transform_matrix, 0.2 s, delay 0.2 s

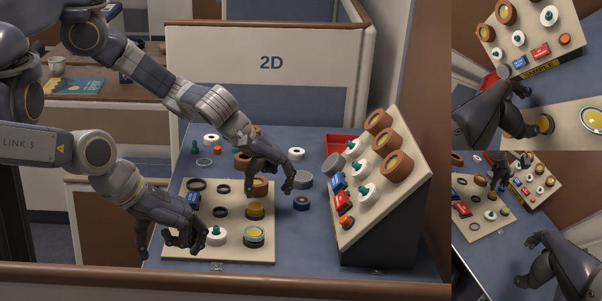R 341 -252 131, 0 0 -100, 94 34 0, 68, tips 15 5 124, 24 88 126, 6 88 126, -10 40 66, -22 39 59. L 509 55 69, 0 0 -100, -94 -34 0, 68, tips 15 -5 124, 24 -88 126, 7 -88 126, -10 -41 61, -22 -39 55. Base. Camera 489 -989 699, -6 89 -46, 100 7 0
right matrix: -0.343 0.939 -0.003 0.341 0.939 0.343 0.004 -0.252 0.005 -0.001 -1.000 0.131; gripper: 0.068; thumb: 0.015 0.005 0.124; index: 0.024 0.088 0.126; middle: 0.006 0.088 0.126; ring: -0.010 0.040 0.066; little: -0.022 0.039 0.059
left matrix: 0.342 -0.940 -0.003 0.509 -0.940 -0.342 0.003 0.055 -0.003 0.002 -1.000 0.069; gripper: 0.068; thumb: 0.015 -0.005 0.124; index: 0.024 -0.088 0.126; middle: 0.007 -0.088 0.126; ring: -0.010 -0.041 0.061; little: -0.022 -0.039 0.055
base: 0.000 0.000 0.000

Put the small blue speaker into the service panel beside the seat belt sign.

right matrix: -0.343 0.939 -0.003 0.341 0.939 0.343 0.004 -0.251 0.005 -0.001 -1.000 0.131; index: 0.023 0.088 0.125; middle: 0.006 0.089 0.126; little: -0.021 0.039 0.060
left matrix: 0.545 -0.838 -0.001 0.543 -0.838 -0.545 0.002 0.074 -0.002 -0.001 -1.000 0.074; gripper: 0.070; thumb: 0.015 -0.004 0.124; index: 0.024 -0.089 0.126; middle: 0.007 -0.089 0.126; ring: -0.010 -0.040 0.065; little: -0.021 -0.039 0.059
